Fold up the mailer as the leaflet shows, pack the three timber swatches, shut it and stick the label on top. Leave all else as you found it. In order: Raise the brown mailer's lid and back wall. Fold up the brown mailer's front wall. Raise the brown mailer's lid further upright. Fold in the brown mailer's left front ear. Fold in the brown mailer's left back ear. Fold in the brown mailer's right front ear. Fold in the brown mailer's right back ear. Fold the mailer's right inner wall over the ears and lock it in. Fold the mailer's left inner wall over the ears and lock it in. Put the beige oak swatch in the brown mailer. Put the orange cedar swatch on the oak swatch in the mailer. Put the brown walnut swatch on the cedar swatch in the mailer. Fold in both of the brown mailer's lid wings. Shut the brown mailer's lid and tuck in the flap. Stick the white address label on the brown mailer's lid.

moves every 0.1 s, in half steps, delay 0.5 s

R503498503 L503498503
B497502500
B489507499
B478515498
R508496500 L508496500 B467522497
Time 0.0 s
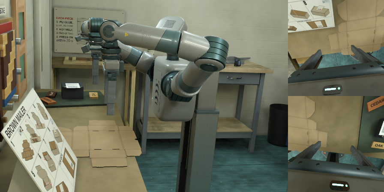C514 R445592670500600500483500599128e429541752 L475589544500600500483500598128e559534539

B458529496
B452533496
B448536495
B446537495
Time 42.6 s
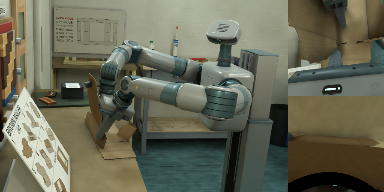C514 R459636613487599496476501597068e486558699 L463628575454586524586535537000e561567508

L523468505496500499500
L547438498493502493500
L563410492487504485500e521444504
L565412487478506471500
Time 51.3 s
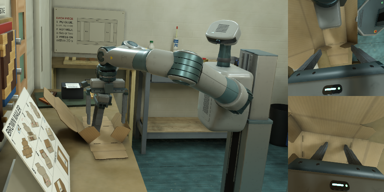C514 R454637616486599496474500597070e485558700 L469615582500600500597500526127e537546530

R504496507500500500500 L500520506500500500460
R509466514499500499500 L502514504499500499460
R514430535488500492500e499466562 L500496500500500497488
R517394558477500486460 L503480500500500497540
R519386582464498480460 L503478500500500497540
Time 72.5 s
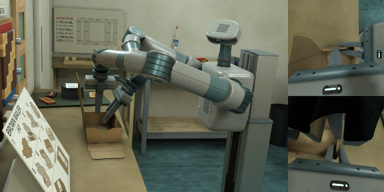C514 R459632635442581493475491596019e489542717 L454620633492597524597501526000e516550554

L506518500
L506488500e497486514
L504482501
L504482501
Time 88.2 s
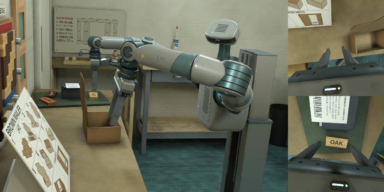C514 R433622755500600500483500599128e509559793 L477602552475596511476483596050e571549509

R501516501500500500466
R503506500
hold
hold
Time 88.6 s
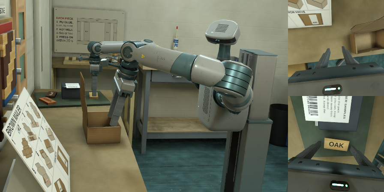C514 R433631756500600500483500598128e509563794 L477602552475596511476483596050e571549509

R503496500
R503468500
R503432500
R504386493
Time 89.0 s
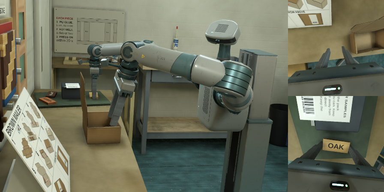C514 R433634756500600500483500599109e509564795 L477602552475596511476483596050e571549509

R507360479e497440472
R517376436500498500500e489440462
R527412390e479446450
R536454355e469462443
R539480338500498500500e463470434
R542494332500496500500e460474429
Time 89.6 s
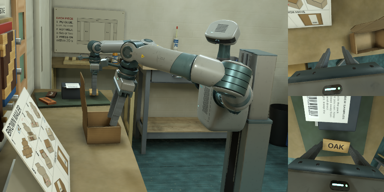C514 R433623755500600500483500599109e510559793 L477602552475596511476483596050e571549509

R544498332e457476420
R544498332e456476413
R543500331499498499500e455478405
R542500332499496499500e455480396
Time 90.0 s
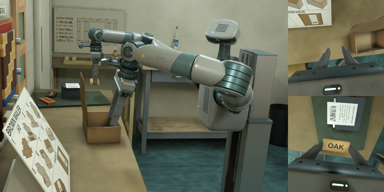C514 R437609738500600500482499598109e506551785 L477602552475596511476483596050e571549509

R541500329e458480388
R542500332e461482379
R542498332497498500500e465484375
R542498332497496500500e470488369
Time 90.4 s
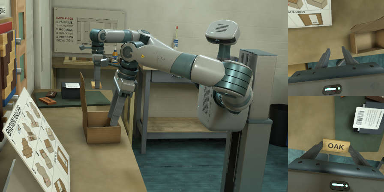C514 R443609711499600501481499598109e499546772 L477602551475596511476483596050e571549509

R542498332e476490363
R540500331e480494356
R539502332499498501500e487498349
R536504332e494504345
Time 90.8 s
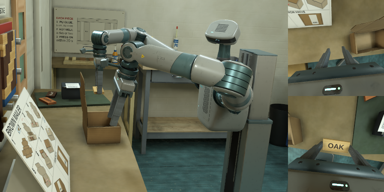C514 R449609686500600501479499598109e494543758 L477602551475596511476483596050e571549509

R533504332e501510340
R532506331e509518334
R529508337499498501500e518524337
R521514365e518528362
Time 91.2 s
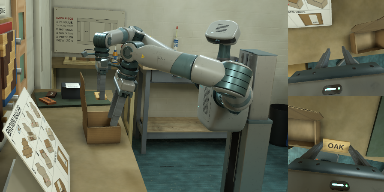C514 R455609659500600500477500597109e490541736 L477602551475596511476483596050e571549509

R512518401e515530395
R503516442e510524435
R501510470
hold
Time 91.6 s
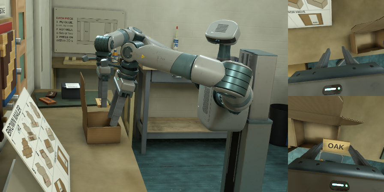C514 R460610631500600501477499597109e490541710 L477602551475596511476483596050e571549509

R503500497
hold
hold
hold
